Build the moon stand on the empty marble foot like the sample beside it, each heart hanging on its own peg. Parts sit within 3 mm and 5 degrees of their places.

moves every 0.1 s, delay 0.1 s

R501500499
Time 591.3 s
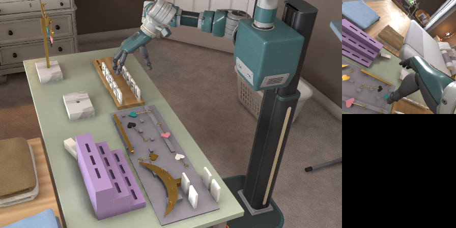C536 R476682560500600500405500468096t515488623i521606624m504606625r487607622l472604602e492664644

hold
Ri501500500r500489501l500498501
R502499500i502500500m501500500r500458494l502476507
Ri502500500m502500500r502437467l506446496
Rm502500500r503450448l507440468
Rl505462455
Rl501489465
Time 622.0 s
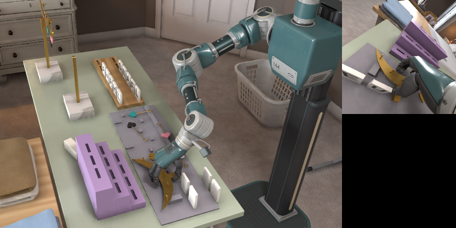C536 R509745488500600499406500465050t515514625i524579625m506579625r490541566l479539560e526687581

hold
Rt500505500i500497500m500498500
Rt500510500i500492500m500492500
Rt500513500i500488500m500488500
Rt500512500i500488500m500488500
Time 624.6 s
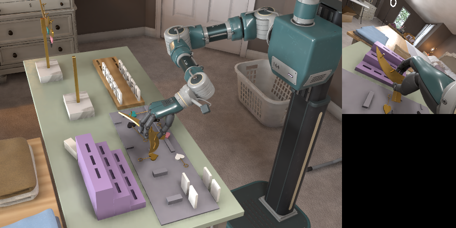C536 R494710508466593485412463470031t515524624i524570626m506571625r490542556l478541552e516673605

R469466544493501517500
R468469545494501517500
R468471546494501517500e513495552
R467473546493501517500e516495550
R467475547493500518500e518494545
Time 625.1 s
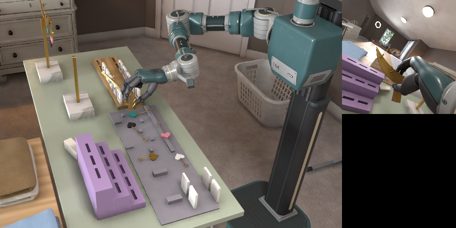C536 R475691531439575474428434479031t515524624i524570625m506571625r490542556l478541552e518668633

R466477547493501518500
R465478548493501517500
R464481548493501517500
R464482549493501518500e517499525
R464484549493501518500e514500519
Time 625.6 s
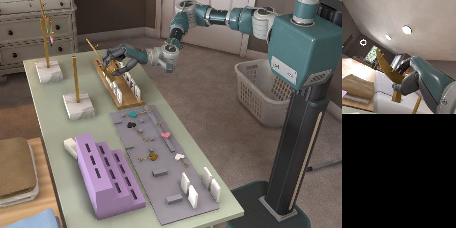C536 R454679556419548466452413491031t515524624i523570625m506570625r490542556l478541552e528667654

R464486549493501518500e510503512
R464492548494501517500e505505505
R465496546494500516500e500508498
R469502541494500515500e496511492
R474507534495501513500e491511486
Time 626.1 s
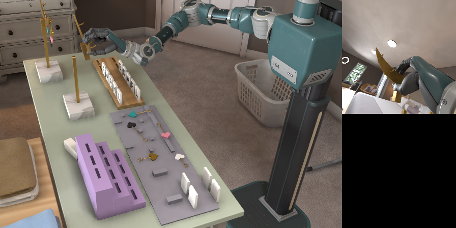C536 R432672582409517463481402504031t515524624i523570625m506570625r490542556l478541552e532668660

R482508524496501509500
R489504515497500506500
R497501507
R501499502
R502499500500501501500
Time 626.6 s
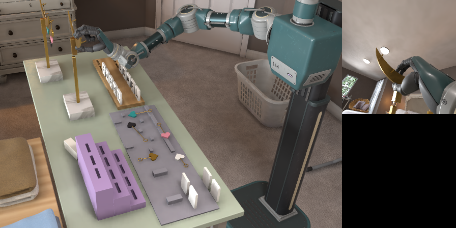C536 R422675594407501462495401510031t515524624i523570625m506570625r490542556l478541552e530672655

hold
hold
R500499498500499500500
R500501497
R500502496501499500500
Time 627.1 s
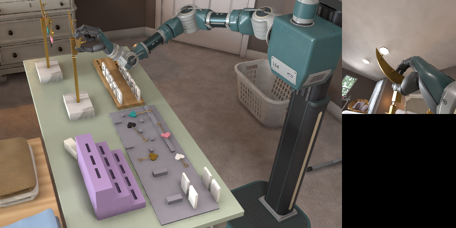C536 R422676594407500462496401511031t515524624i523570625m506570625r490542556l478541552e529673654

R500501497
R501500498500499501500
hold
R502499499500500500500
hold
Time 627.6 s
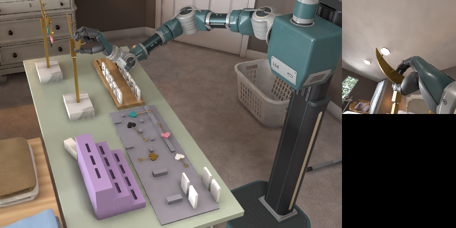C536 R422677592408500461496401510031t515524624i523570625m506570625r490542556l478541552e529673653

hold
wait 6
R502499500
R502501501
R502503501
R502504500
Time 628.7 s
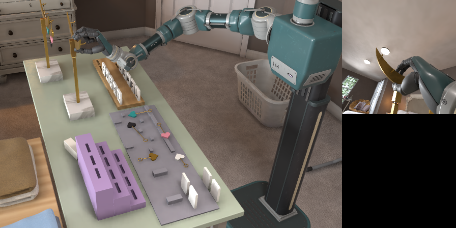C536 R422677593408500461496401510031t515524624i523570625m506570625r490542556l478541552e529673653

R502504499
R502502499
hold
hold
R502501499
R502503499
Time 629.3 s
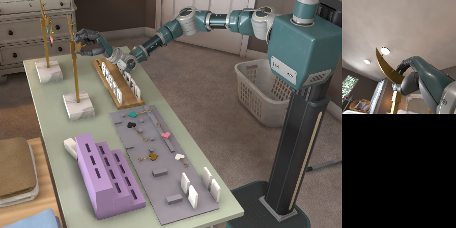C536 R422679593408500461496401510031t515524624i523570625m506570625r490542556l478541552e529674653

R502507500500500501500
R503510500t500518496i500492498m499492498r500501499l500501499
R503512500500500501500
R503511500500500501500
R502507499
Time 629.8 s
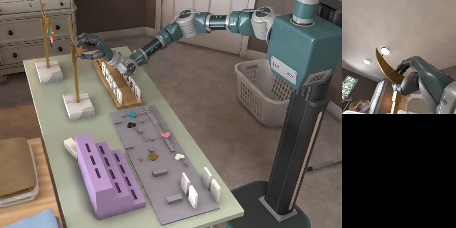C536 R422684593408499461497401510031t514524625i524569625m506570625r490543556l478542551e529676651

R502504500
hold
hold
hold
R501499499t501514497i500494499m500494499
Rt500505499i500498499m500498499
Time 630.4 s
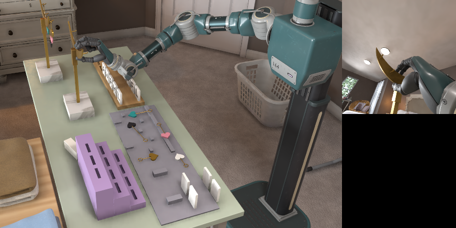C536 R422686593408499461497401510031t514524625i524570625m505570625r490543555l478542551e528678650

Rt500499500i500501500m500501500
Rt500499500i500501500m500501500
Rt500499500i500502500m500502500
Rt500498500i500503500m500503500
Rt500494500i500506500m500506500r500499502l500499501
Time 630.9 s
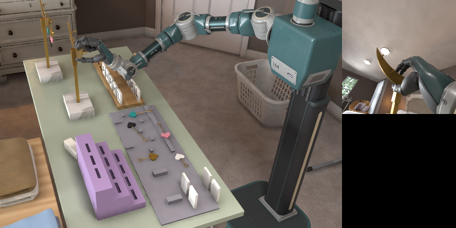C536 R422686593408499461497401510036t514521625i524572625m506572625r490543555l478542551e528678650

Rt500491499i500507500m500508500r500497503l501497503
Rt501494500i499505500m500505500r500499505l500499504
Rt501498500r500499504l501498504
Rm501500500r500500506l501499505
R505499500
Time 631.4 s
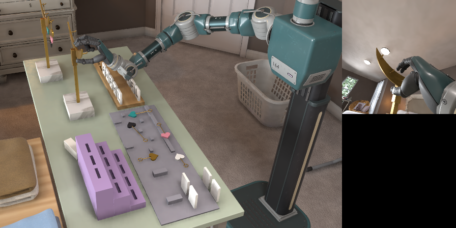C536 R422686593408499461497401510050t515514625i524579625m506580626r490541561l478539555e528678650

R508499502r500500504
R515499505l500500502
R522499508
R529499510
R531499511
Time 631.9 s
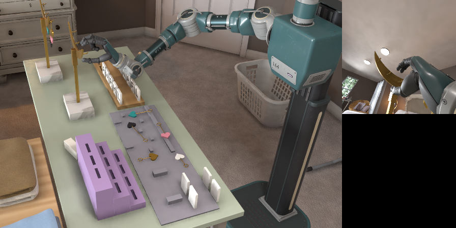C536 R429686596408499461497401510050t515514625i523579625m507580626r490540566l479539560e531677655

R526498509
R518499505
R509499502
hold
hold
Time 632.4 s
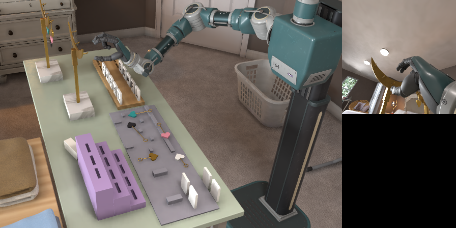C536 R439686600408499461497401510050t515514625i523579625m507580626r490540566l479539560e537674664

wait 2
Rt500499500i500502501m500499499
Rt500494501i499508502m499489495
Rt500485501i496517501m498474480
Rt500478499i494521498m499468463
Rt500481497i494517496m501479459
Ri495509497m501491472
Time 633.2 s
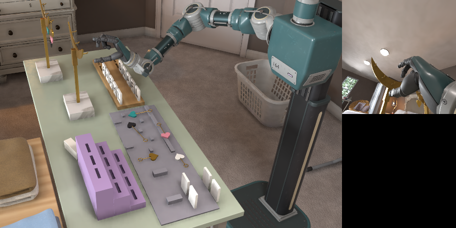C536 R438686600408499461497401510060t515499626i520597627m505552604r490540566l479539560e537674664

hold
Ri499501500m500499495
hold
R503499499t500508502i500491502
R510502497501499496500t500514502i500488502
